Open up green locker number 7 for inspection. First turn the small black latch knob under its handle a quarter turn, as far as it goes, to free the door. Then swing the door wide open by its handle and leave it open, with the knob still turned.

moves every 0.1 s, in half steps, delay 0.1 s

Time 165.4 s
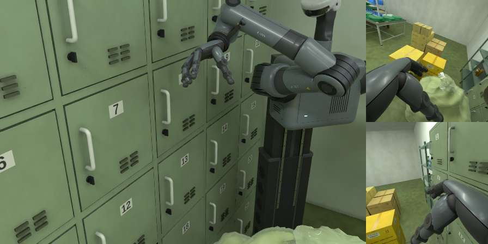C524 R517569474514568428410479462096t517487622i529606624m506607625r482607621e600569475 L655570462425566501489486598096t517513622i529394624m506393625r482393621e741593530

hold
R500506500 L500506500
R500518500e500518500 L500520500e500518500
R500534500e500534500 L500534500e500536500
R500546500e500544500 L500546500e501544503
R500550500e500546500 L500548500e502544504
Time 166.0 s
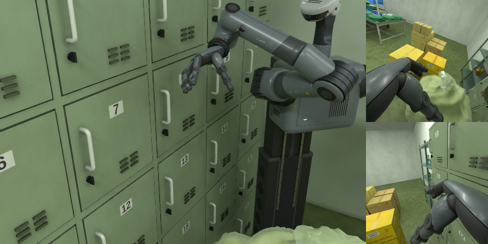C524 R517575474514568428410479462096t517487622i529606623m506607625r482607621e600573475 L655576462425566501489486598096t517513622i529394624m506393625r482393621e741597530

R500546500e500544500 L500546500e500544500
R500538500e500540500 L500540500e499542497
R500528500e499534502 L500528500e498534496
Re499520502 Le498518496
hold
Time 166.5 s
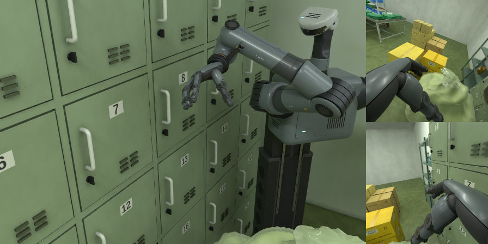C524 R517585474514568428410479462096t517487622i529606624m506607625r482607621e600585475 L655587462425566501489486598096t517513622i529394624m506393625r482393621e741608530

hold
hold
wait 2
Rr500499500
Rr502480501
Rr504448488
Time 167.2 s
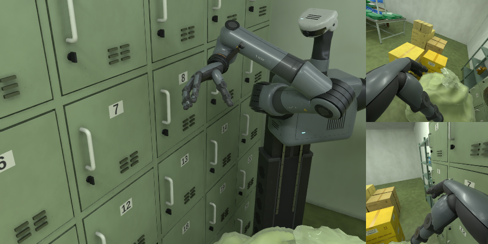C524 R517585474514568428410479462096t517487622i529606624m506607625r482607621e600586475 L655586462425566501489486598096t517513622i529394624m506393625r482393621e741609530

Rr505437458
Rr503457448
Rr501484460
Rr500499483
Rr500500494
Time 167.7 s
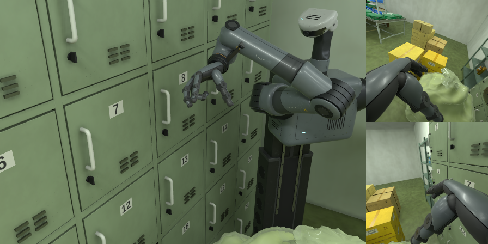C524 R517585474514568428410479462096t517487622i529606624m506607625r487540573e600586475 L655586462425566501489486598096t517513622i529394624m506393625r482393621e741609530

R498500499t500502501i500498501m500497500
R490502494495506497500t500508502i499492501m500492500
R478506482487512490500t500511502i499489501m500488500
R461510465475520483500t500510501i499488500m500488500
R446512451465528477500t500512500i499489500m500488500
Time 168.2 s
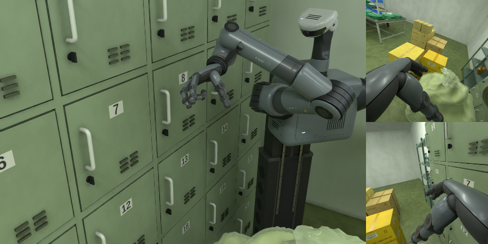C524 R515585472513564425408481467088t517494624i528598625m506600625r487540567e600587475 L655586462425566501489486598096t517513622i529394624m506393625r482393621e741609530

R436514440454534468500t500510500i499488500m500488500
R433514434446536462500t500510500i499488500m500488500
R439514435441532462500t500511500i499495500m500490500e524518507
R444514438438528463500i500495500m500495500e526488516
R450516444437526462500t500503500m500497500e518446528
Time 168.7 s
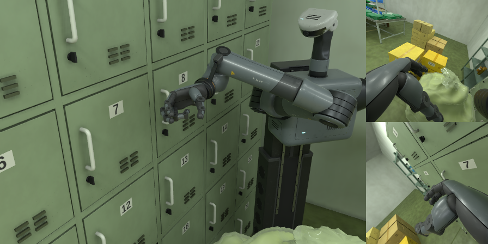C524 R498588455503522403400504498055t517510624i527581625m506581625r487540567e603592475 L655586462425567501489486598096t517513622i529394624m506393625r482393621e741609530

R456518450437522462500t500502500e507444523
R459520456437518462500t500502500i500498500m500497500e493470508
R462522458435516461500t500511498i500494499m500493498r500500498e491488499
R466524460433512460500t500502500i500498500m500499500r500501500e484492495
R465526465433508460500t500499500i500501500m500502500r500500501
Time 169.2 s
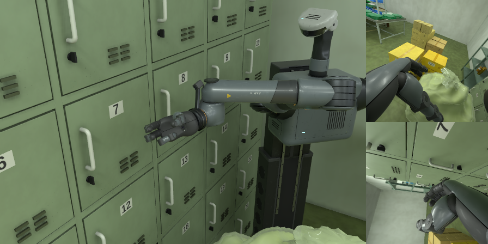C524 R485591441482465408409542501043t517517624i526577625m506576624r487540566e604583478 L655586462425566501489486598096t517513622i529394624m506393625r482393621e741609530

R467528473435508461500m500504501r500500501
R469532479434506462500
R470534484432504461500e468496488
R470538489432502461500t500499500e465490488
R470540491433502464500e462490489
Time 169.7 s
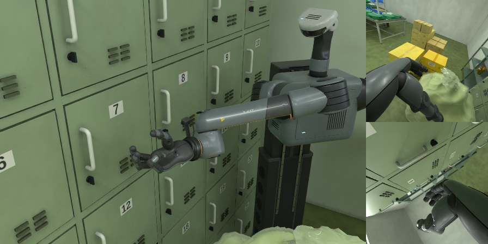C524 R475598435456427447430564470045t517516624i526578625m506578625r487540567e597583474 L655586462425566501489486598096t517513622i529394624m506393625r482393621e741609530

R470544496435502465500e466506486
R470548503433502464500e471510487
R470550507432504466500e465502488
R470554510431504467500e457496490
R472556516430504469500e467510489
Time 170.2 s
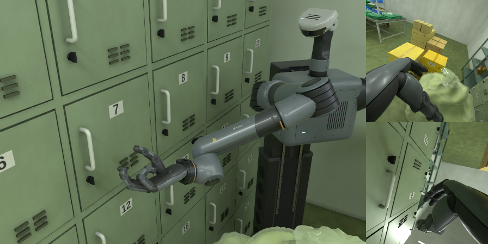C524 R465611437430429498450552431046t517516624i526578625m506578625r487540567e587583471 L655586462425566501489486598096t517513622i529394624m506393625r482393621e741609530

R472558523430506472500e495542485
R473558526436508475500e510566483
R479550523444508480500e513568487
R486542519453506485500e510556492
R490528517468504490500e505536496
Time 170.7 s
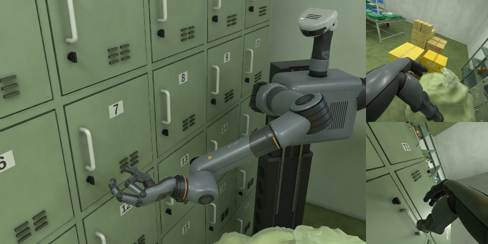C524 R457628444417461539453513412046t517516624i526578625m506578625r487540567e585595467 L655586462425567501489486598096t517513622i529394624m506393625r482393621e741609530

R493516512483502494500e505520499
R497508505492502498500e503510499
Re500500500
hold
hold
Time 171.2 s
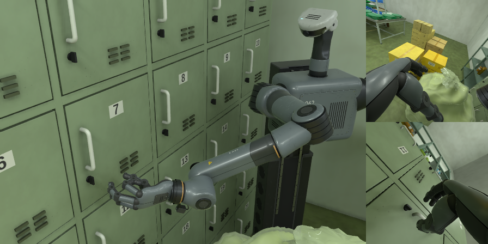C524 R456633447416472546452500412046t517516624i526578625m506578625r487540567e585600467 L655586462425567501489486598096t517513622i529394624m506393625r482393621e741609530

R488498500t500503500i500497500m500497500
R476500502t500505500i500495500m500495500
R459502506498500499500t500505500m500495500
R446504507499500497500t500505500i500495500m500495500
R444504511499500497500t500504500i500495500m500495500
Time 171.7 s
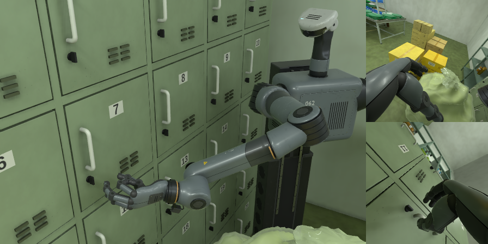C524 R449633447416473547451500413037t517520624i526573625m506573625r487540567e579602465 L655586462425566501489486598096t517513622i529394624m506393625r482393621e741609530

R451502515t500504500i500495500m500495500
R463500515t500504500i500495500m500495500
R473500514498500499500t500504500i500495500m500495500
R482500510t500505500i500495500m500495500
R490500508t500505500i500495500m500495500
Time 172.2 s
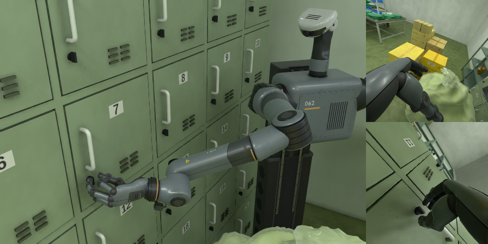C524 R438633451416474547451500413025t517525624i525566625m506566625r487540567e571603464 L655586462425566501489486598096t517513622i529394624m506393625r482393621e741609530

R495500504t500505500i500495500m500495500
Rt500505500i500495500m500495500
Rt500505500i500495500m500495500
Rt500505500i500495500m500495500
Rt500505500i500495500m500495500
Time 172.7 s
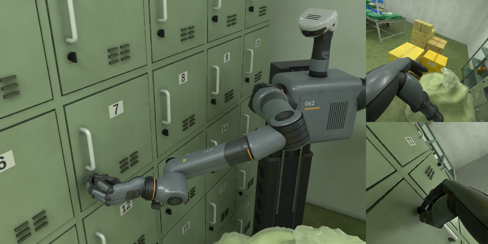C524 R437633452416474547451500413008t517533624i524558625m506558625r487540567e570603464 L655586462425566501489486598096t517513622i529394624m506393625r482393621e741609530

R500498500503500499500t500505500m500495500
R500498500508500495500t500505500i500500499m500499500
R501500503515500490500t500508497i500495498m500496498
R501500503528500482500t502524490i499487495m500489494r500500497e497456505
R500500500540500473500t505536480i498479491m500482489
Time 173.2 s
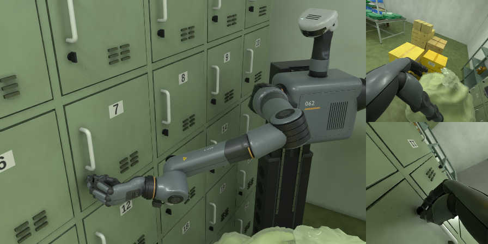C524 R437633451415474545452507413002t517537624i524556625m506555625r487540567e570602464 L655586462425567501489486598096t517513622i529394624m506393625r482393621e741609530

R501500498546500470500t506539477i498476489m500481488r500500497
R499500497549500469500t506539477i498474488r500500497
R498502496550502467500i498473487m500484490r500500497
R498504496550502467500t504538477i498472486r500500497
R498504496550502467500r500500497
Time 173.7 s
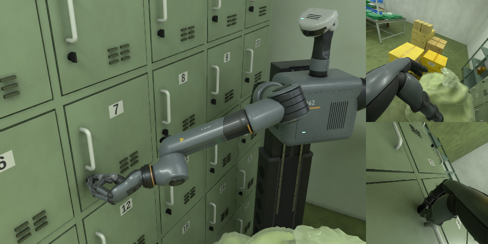C524 R437633451409481536459555427000t519539623i524558626m506551623r487540562e567585468 L655586462425566501489486598096t517513622i529394624m506393625r482393621e741609530

R498506496550502467500
R498506496551502466500t503539477r500501497
R498506496551502466500
R498506496552502468500
R498506496552502468500m500486491r500501499
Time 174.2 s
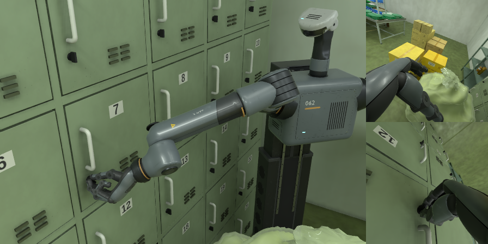C524 R436633451405493531481591463000t519539623i524557626m506550623r487541558e560577472 L655586462425566501489486598096t517513622i529394624m506393625r482393621e741609530

R498508496552502468500
R498508496551502470500
R498508496551502470500
R498508496552500468500
R497508498545500471500
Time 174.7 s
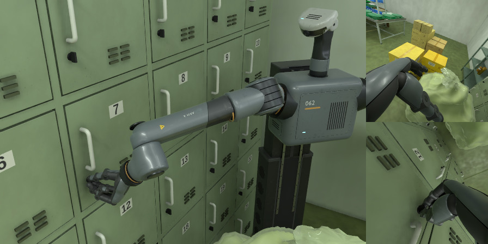C524 R436634451406505532509599510000t519539623i524557626m506550623r487542557e551583471 L655586462425566501489486598096t517513622i529394624m506393625r482393621e741609530

R497508498538500476500
R498506499528500482500
R498506499519500488500
Rt501539477m500488492r500501500
hold
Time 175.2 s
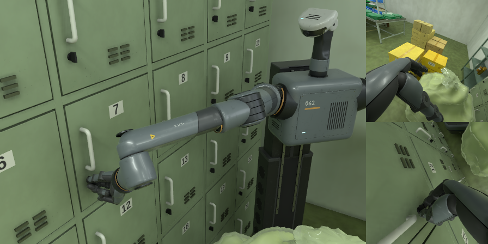C524 R436634450407513535527587540000t520539623i524558626m506549623r487542557e541591472 L655586462425566501489486598096t517513622i529394624m506393625r482393621e741609530

Ri498471485m500490493
hold
Rt500531485i498477490m500492496
R498506499503500495500t499511496i499492497m500497498
R498506499503498490500t500499500i500501500m500501500
R497506501506494487500i500501500
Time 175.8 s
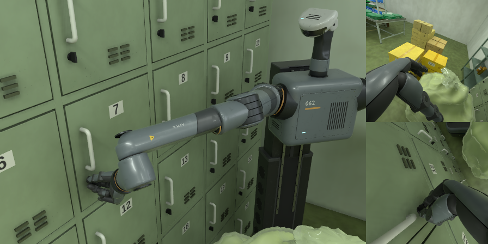C524 R436634450408514535529586542000t521538624i524559626m506549623r486543557e540592472 L655586462425566501489486598096t517513622i529394624m506393625r482393621e741609530

R498504499509492482500t499499500i500502500m500502500
R502502497510490476500t499499500i500502500m500503500
R508502495511486470500t498495499i500505499m500508500r500499501
R519500488516480465500t495489499i501509498m500514501r500499505
R530496481521474461500t494483499i501514498m500518502r500497507
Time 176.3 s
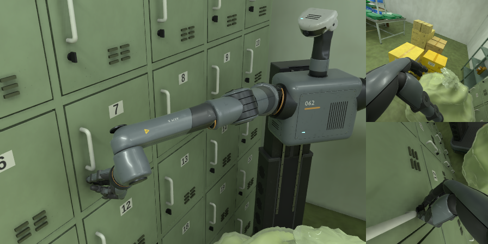C524 R438635450410534527543571556014t521530623i525564625m506557623r487542558e537589475 L655586462425567501489486599096t517513622i529394624m506393625r482393621e741609530

R536484480526470462500t494480499i501512500m500517502r500498507
R535468484527468463500t498491500i501507500r500499505e506474506
R524454496531466465500t500499501m500506500e504470509
R511444509536466468500
R505438515539466474500r500500501
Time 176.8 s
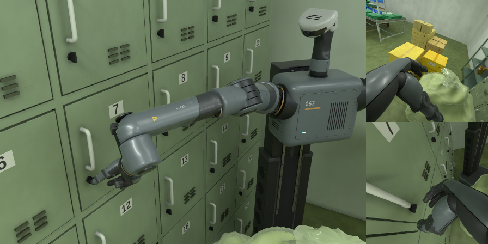C524 R446627446419556514541540582042t516516623i526576624m506575625r487540566e538583476 L655586462425566501489486598096t517513622i529394624m506393625r482393621e741609530

R505436515541464478500
R507442511536466482500
R506450509529470487500
R505466508520478491500 L502500501
R501482505512486496500
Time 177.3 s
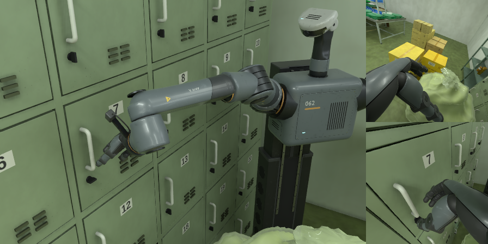C524 R448612449426566510517504599041t517518624i526576624m506575625r487540567e545575477 L655586462425566501489486598096t517513622i529394624m506393625r482393621e741609530

R499494502505494499500
hold
R498500499500500500500
R500500500
R499500502t500504500i500498501m500497500
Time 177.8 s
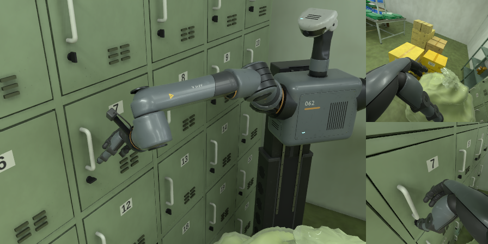C524 R448611450426567509512500599041t517518624i526576624m506575625r487540567e547573477 L655586462425567501489486598096t517513622i529394624m506393625r482393621e741609530

R492500502t500506500i500496501m500495500
R482500503i500496500m500495500
R469500505t500506500i499493500m500495500
R460500504t500505500i499493500m500495500
R463500503t500505500m500495500
